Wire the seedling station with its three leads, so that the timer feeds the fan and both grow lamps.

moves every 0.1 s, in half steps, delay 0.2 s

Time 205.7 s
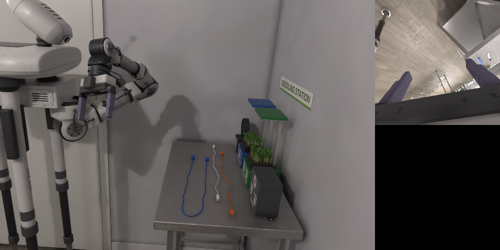C518 R432569461501587450586474457110e457561566

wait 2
R496502497499502504500
R491506492500502510500e500500502
R488508490499504518500e497502506
R483508485497506526500e496504509
R477506480494506533500e499508508
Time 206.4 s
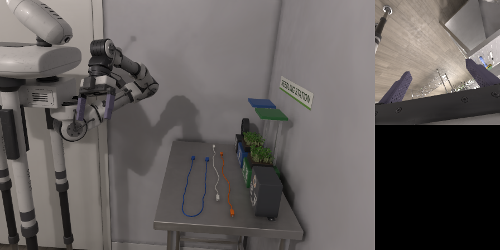C518 R431570460496586450587478456110e458562566

R476504473492504541500e498508510
R480498468489502549500e496508511
R487490463484498556500e495514515
R496482457480492561500e495514517
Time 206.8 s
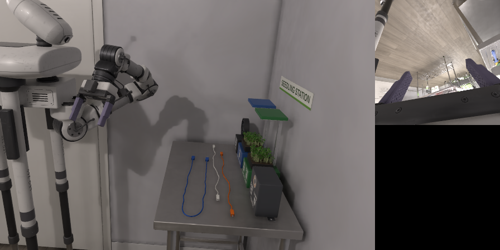C518 R427571455473580447588498453110e457563567

R515472452478484565500e493514517
R540466446475474569500e490514519
R576464443472464572500e490518521
R614472444474452574500e490518522
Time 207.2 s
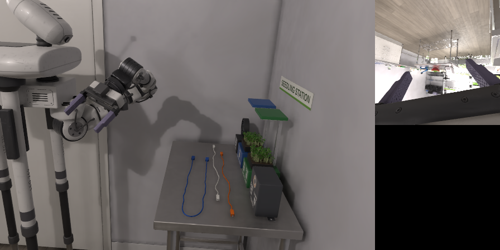C518 R428567446448553434585531457110e456565570

R655488452476440575500e487518526
R695516469480428576500e485520528
R729554494488416573500e483522527
R751600526499408573500e482524529
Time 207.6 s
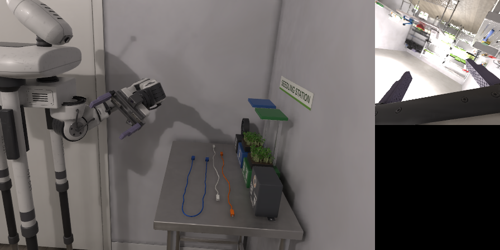C518 R454563436459512410571567477110e454568574

R753634559505406570500e483520527
R738640585510408569500e491522517
R711616592508414565500
R682576585503422562500e511524498
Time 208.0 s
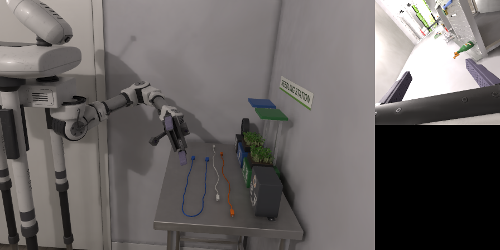C518 R504584443518505402531595510110e451573580

R652544569497432560500e523524484
R622532555495442562500e528526479
R595532546492450564500e531530475
R568538541492458568500e529532477
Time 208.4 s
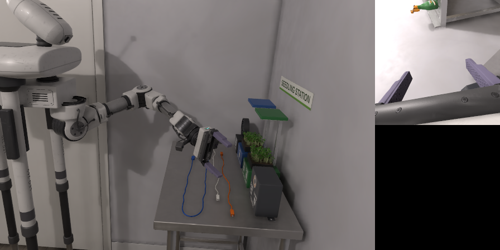C518 R540599460559524423479597514110e452577579

R544546539493466568500e527528476
R523554543498474567500e520520481
R508564554504480566500e512518488
R493566568507488562500e507518495
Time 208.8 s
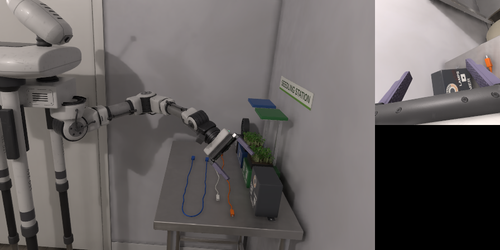C518 R552609469560550438435576498110e458583575

R481562578507494558500e502512500
R473552580509498552500
R466542575506504546500
R463530566503508541500e495508507
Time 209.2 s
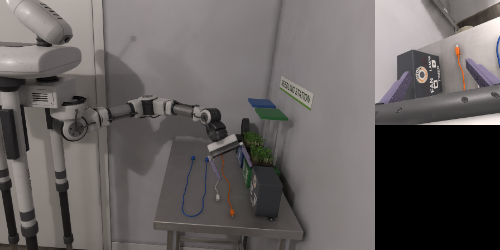C518 R550622483537575445409541494110e460587574

R463522556499508536500e495506507
R465512546498508530500e497504506
R469506537495508526500e499506504
R474502530494508519500e497500504
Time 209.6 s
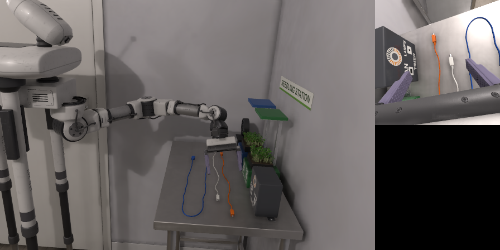C518 R543628496512582444401514499110e459589575

R480500521495508515500
R487500514498504510500
R495498507499502504500
R497500504
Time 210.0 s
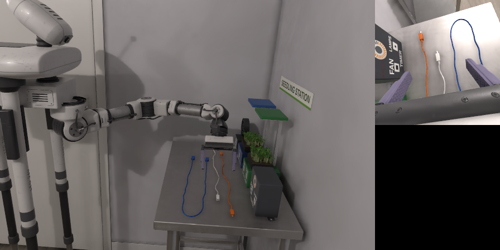C518 R538628502498581441400501504110e458590576

hold
hold
R501510494500500500460
R502522490500500500460
R505534485500500500460
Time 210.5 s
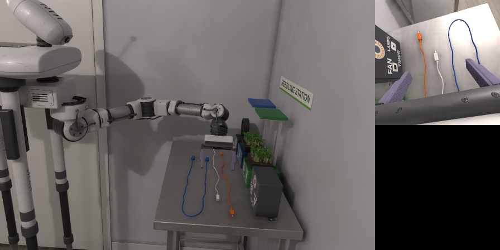C518 R537628502497581441400500505110e458590576

R506540481
R504544476e512520488
R504546476500500500460e512518488
R505548474500500500460e510516488
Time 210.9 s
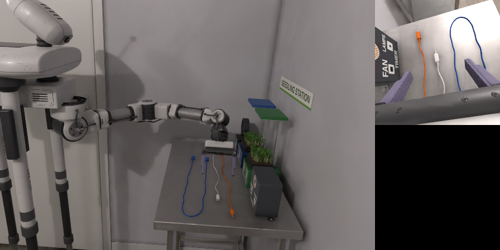C518 R538634499497581441400500505099e459593575

R503548474500500500460
R500546469500500500471
R498540469
R498532475
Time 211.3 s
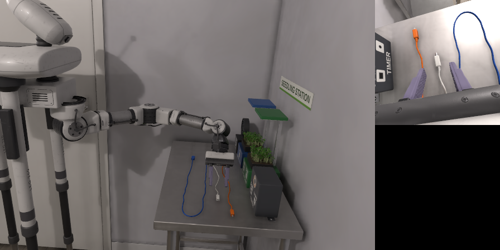C518 R539642495497581441400500505048e461597573

R499524486
R499512492
hold
hold
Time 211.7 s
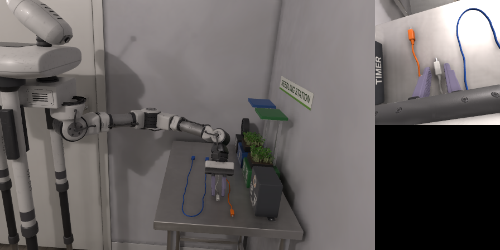C518 R539651489497581441400500505027e463601570

R500500502500500500473
hold
hold
hold
